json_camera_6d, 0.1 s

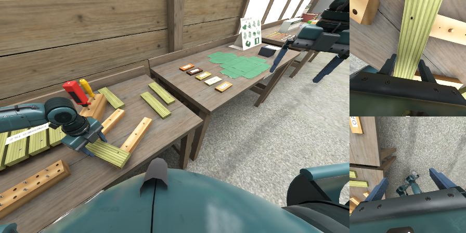R 392 -143 381, -1 67 74, 84 40 -36, 110. L -317 125 479, 0 68 74, 37 -68 63, 58. Base. Camera 500, 0 -68 -73
{"right": {"position": [0.392, -0.143, 0.381], "rotation": [0.537, -0.621, 0.571, 0.844, 0.402, -0.356], "gripper": 0.110}, "left": {"position": [-0.317, 0.125, 0.479], "rotation": [-0.927, -0.278, 0.251, 0.374, -0.683, 0.627], "gripper": 0.058}, "base": [0.000, 0.000, 0.000]}

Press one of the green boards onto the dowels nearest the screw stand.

{"right": {"position": [0.392, -0.143, 0.382], "rotation": [0.537, -0.620, 0.572, 0.844, 0.402, -0.356], "gripper": 0.110}, "left": {"position": [-0.317, 0.126, 0.481], "rotation": [-0.927, -0.277, 0.251, 0.374, -0.683, 0.628], "gripper": 0.068}, "base": [0.000, 0.000, 0.000]}
